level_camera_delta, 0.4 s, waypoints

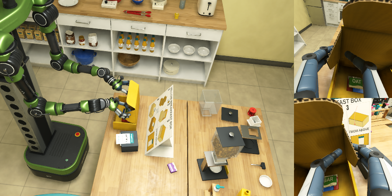R -35 1405 1088, 90 40 -18, -20 0 -98, 22, tips 0 -11 146, 12 26 148, -12 31 147. L -17 1406 1287, 91 40 1, 2 0 -100, 25, tips 0 13 146, 12 -27 147, -12 -32 147. Base. Camera 2395, 5 76 65, 100 -6 0

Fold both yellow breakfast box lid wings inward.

R496500511500477502479t500513494i500487496m500489497 L494500490500523502489t500491499i500503499m500504499 B500500500
